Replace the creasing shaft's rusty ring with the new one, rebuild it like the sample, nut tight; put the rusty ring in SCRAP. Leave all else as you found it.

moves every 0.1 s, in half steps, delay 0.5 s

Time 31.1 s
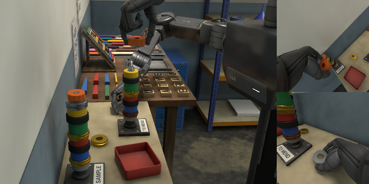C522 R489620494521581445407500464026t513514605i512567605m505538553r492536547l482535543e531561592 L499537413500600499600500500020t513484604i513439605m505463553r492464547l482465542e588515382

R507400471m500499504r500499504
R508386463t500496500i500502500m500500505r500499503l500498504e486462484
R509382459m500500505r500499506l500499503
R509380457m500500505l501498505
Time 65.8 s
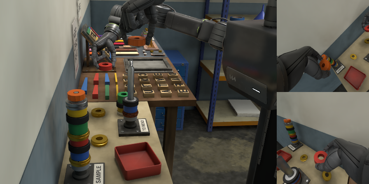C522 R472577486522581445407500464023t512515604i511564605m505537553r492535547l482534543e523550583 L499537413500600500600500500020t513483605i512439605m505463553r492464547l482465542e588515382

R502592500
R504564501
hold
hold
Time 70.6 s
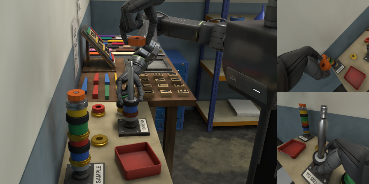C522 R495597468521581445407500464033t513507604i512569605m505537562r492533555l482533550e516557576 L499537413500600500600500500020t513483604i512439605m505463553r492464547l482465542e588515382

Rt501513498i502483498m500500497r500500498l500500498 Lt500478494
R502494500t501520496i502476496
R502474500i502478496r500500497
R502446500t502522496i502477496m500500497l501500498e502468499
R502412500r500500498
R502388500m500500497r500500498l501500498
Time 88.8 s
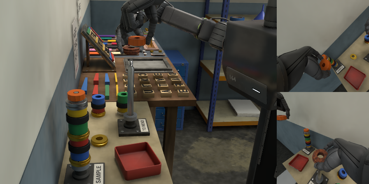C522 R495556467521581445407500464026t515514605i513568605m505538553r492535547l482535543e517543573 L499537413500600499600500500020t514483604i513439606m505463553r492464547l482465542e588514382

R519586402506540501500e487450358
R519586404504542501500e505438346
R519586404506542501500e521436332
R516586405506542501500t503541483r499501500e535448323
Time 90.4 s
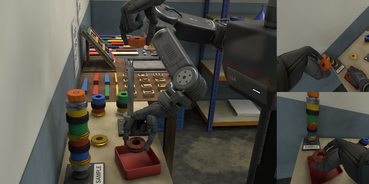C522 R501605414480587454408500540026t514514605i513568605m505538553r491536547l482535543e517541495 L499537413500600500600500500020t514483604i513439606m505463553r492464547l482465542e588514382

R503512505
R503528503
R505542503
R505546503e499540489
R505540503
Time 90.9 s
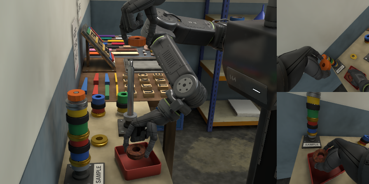C522 R501608414480587455408500540026t514514605i513568605m505538553r491536547l482535543e517545493 L499537413500600500600500500020t514483604i513439606m505463553r492464547l482465542e589514382

R503532503
R501518502
hold
hold
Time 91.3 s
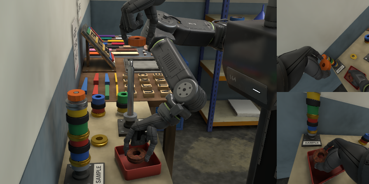C522 R502612414480587454408500540026t514514605i513568605m505538553r491536547l482535543e517547492 L499537413500600500600500500020t514483604i513439606m505463553r492464547l482465542e589514382

hold
R501506502t502532490i503468491
Rt500511498i500489499
Rt500499500i500501500
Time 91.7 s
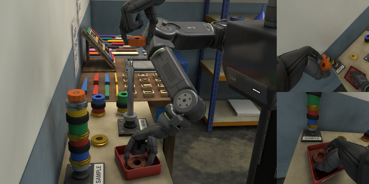C522 R502619414480587455408500540026t514514605i513568605m505538553r491536547l482535543e517552492 L499537413500600500600500500020t514483604i513439606m505463553r492464547l482465542e589514382

Ri500501500
R500504502t500498500i500502500
R500500502t499498500i500502500
R500478502t499494499i500506500m500500501r500499501l500499501
R500450502t498486499i499513500m500499504r500499504l500500502e503462505
R499412504t498489500i499511500m500498506r500499503l500499503e506434510
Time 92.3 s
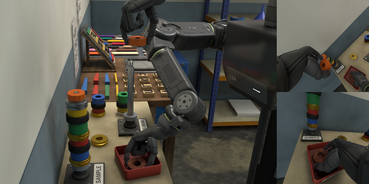C522 R502619414480587454408500540028t515513605i514569605m505538553r491536547l482535543e517553491 L500537413500600500600500500020t514483604i513439606m505463553r492464547l482465542e589514382

R500390508t498495500i499504500m500499506r501498503l501498503e508418517
R492390514500494500500i500497500m500500505r500499504l501498504e497430536
R484406523498484500500t500502500i500494500m500500504l500500502e493430552
R471424532496472499500t500502500l500500502e486436571
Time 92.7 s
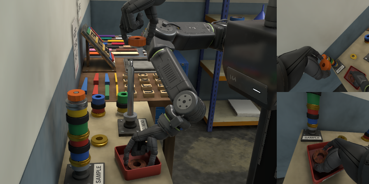C522 R502619414480587454408500540032t515510605i514572605m505538553r491536547l482535543e517552492 L499537413500600500600500500020t514483604i513439606m505463553r492464547l482465542e588514382

R465438540496462499500r500500502e479444590
R459446547496456499500 L501498504
R458450551494454499500l500500501
R455450553494454499500
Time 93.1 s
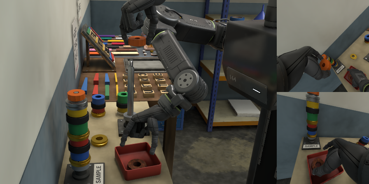C522 R501603415480587454408500540045t512501604i513580606m505537560r492534552l482533547e517540495 L500537413500600500600500500020t514483604i513439606m505463553r492464547l482465542e589514382

R454450552494454500500
R452452552494454500500l501500501
R454452552494454500500
R454454552494454499500
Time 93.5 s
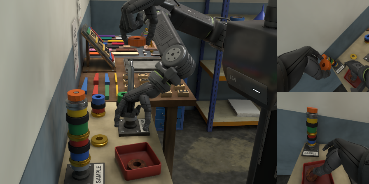C522 R496592420490586450402501521041t512502604i513576606m505536562r491534555l482533549e514531508 L499537413500600500600500500020t514483604i513439606m505463553r492464547l482465542e588514382

R454452552496454499500
R454454552496454499500
R452454550494454500500
R457464545494452500500
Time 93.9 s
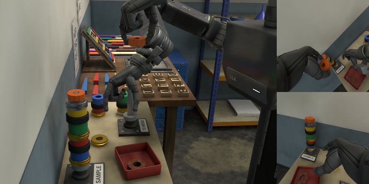C522 R489584428504584446400501494041t512503604i513576606m505536562r491534555l482533550e511529527 L499537413500600500600500500020t514483604i513439606m505463553r492464547l482465542e589514382

R461478539494454500500
R471506534496464501500
R477538527498478501500
R487574517498488500500
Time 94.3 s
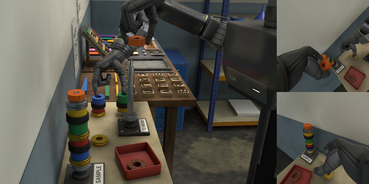C522 R481576437519583448405502468041t512503604i513576606m505536562r491534555l482533550e510531542 L499537413500600500600500500020t514483604i513439606m505463553r492464547l482465542e589514382

R496604509e491548504
R501624504500498500500
R501630502
R504630501
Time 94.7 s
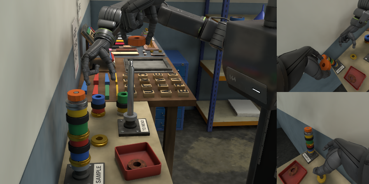C522 R475572444532581451416501445041t512503604i513576606m505536562r491534555l482533550e508539549 L499537413500600500600500500020t514483604i513439606m505463553r492464547l482465542e588514382

R504626501
R504608501
R504584501
R504548501
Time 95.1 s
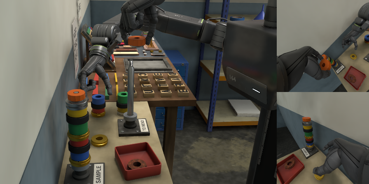C522 R473587446535581452419500441041t512503604i513576606m505536562r491534555l482533550e507547550 L499537413500600500600500500020t514483604i513439606m505463553r492464547l482465542e589514382

R504522501
hold
hold
hold
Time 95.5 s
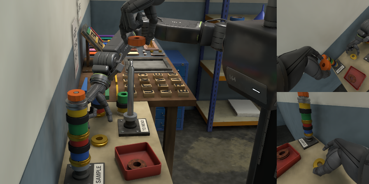C522 R473608446535581453419500441041t512503604i513576606m505536562r491534555l482533550e505557549 L499537413500600500600500500020t514483604i513439606m505463553r492464547l482465542e589514382

hold
R502514499t500503500i500498500
R503526497t500505500i500496500e499510489
R503532497e498510485
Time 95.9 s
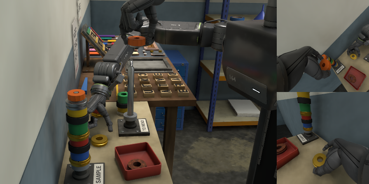C522 R473615446535581453419500441041t512503604i513576606m505536562r491534555l482533550e505560548 L499537413500600500600500500020t514483604i513439606m505463553r492464547l482465542e589514382

R502524499t500505500i500496500e499510489
Rt500504500i500496500
Rt500504500i500496500
Rt500504500i499496500
Rt500504500i499496500
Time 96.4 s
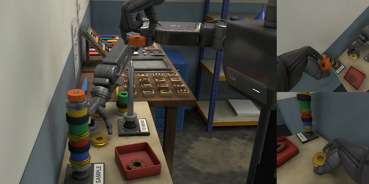C522 R473617446535581453419500441036t512506604i513574606m505536562r491534555l482533550e505561547 L499537413500600500600500500020t514483604i513439606m505463553r492464547l482465542e589514382

Rt500503500i500497500
Rt501511499i501489499m500500498r500500498l500500498
Rt501519497i502481497m500500497
R502494500t502521496i503479496r500500497
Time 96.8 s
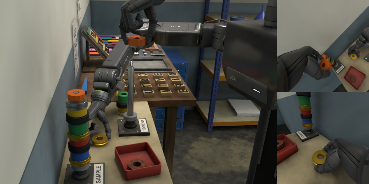C522 R473620446535581453419500441030t512510604i513570606m505536562r491534555l482533550e505562546 L499537413500600500600500500020t514483604i513439606m505463553r492464547l482465542e589514382

R502474500t502523496i503478496m500500497l501500498
R502448500m500500497r500500498
R504416501i501478495r500500498l501500498
R504392501t502522495m500500497r500500498l500500498
R504376501
R502370500m500500497r500500498l500500498e507442506
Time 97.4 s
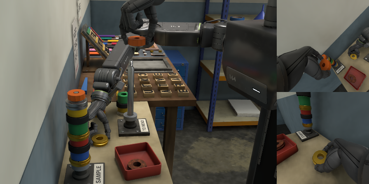C522 R473620446535581453419500441027t512512604i513568605m505536560r492534553l482533548e505562546 L499537413500600500600500500020t514483604i513439606m505463553r492464547l482465542e589514382

R502370500
R502370500
R504370501m500501499r500501498l500501499
R504372501
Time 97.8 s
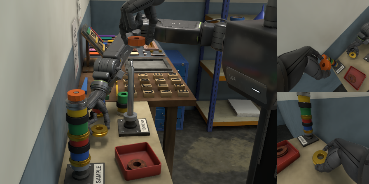C522 R473609446535581453419500441027t512512605i512567605m505536557r492533551l483533546e505556548 L499537413500600500600500500020t514483604i513439606m505463553r492464547l482465542e589514382

R507374504
R513380512500502500500
R532400529500508500500e522448526
R551424550500518500500
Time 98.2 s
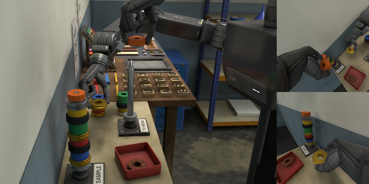C522 R473587446535581453419500441027t512512604i512567605m505536554r492533549l482533544e507547550 L499537413500600500600500500020t514483604i513439606m505463553r492464547l482465542e589514382

R572454572500524500500
R584476584500528500500
R585490586500528500500
R579496578500526500500
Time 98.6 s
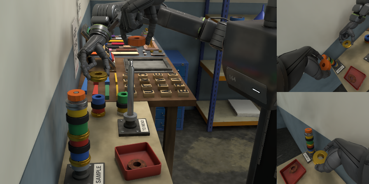C522 R474567446535581453419500441027t512512604i512567605m505537553r492534548l482534544e509539550 L499537413500600500600500500020t514483604i513439606m505463553r492464547l482465542e589514382

R561500559500520500500
R543504540
R524504521500506498500
hold
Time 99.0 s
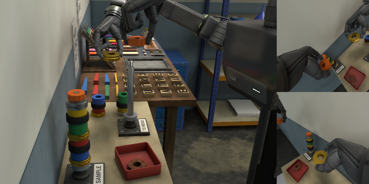C522 R483557456528581449412500452027t512512604i512567605m505537553r492534548l482534544e515531562 L499537413500600500600500500020t514483604i513439606m505463553r492464547l482465542e589514382

hold
hold
hold
hold
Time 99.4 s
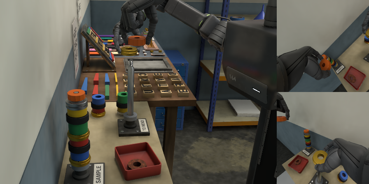C522 R494557467521581445407499463027t512512604i512567605m505537553r492534548l482534544e522531573 L499537413500600500600500500020t514483604i513439606m505463553r492464547l482465542e588514382

Rt501522495r500501499l500501499
R504500501
hold
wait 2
R504520501e500502500
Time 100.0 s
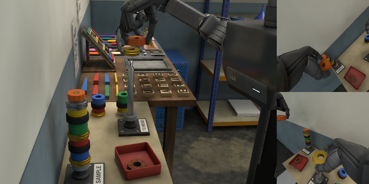C522 R495557468521581445407500464027t512512604i512567605m505537553r492534548l482534544e522531575 L499537413500600500600500500020t514483604i513439606m505463553r492464547l482465542e588514382

R504544501e497510503
R504568501e493520502
R501582502e489528503
R503600503e485536500
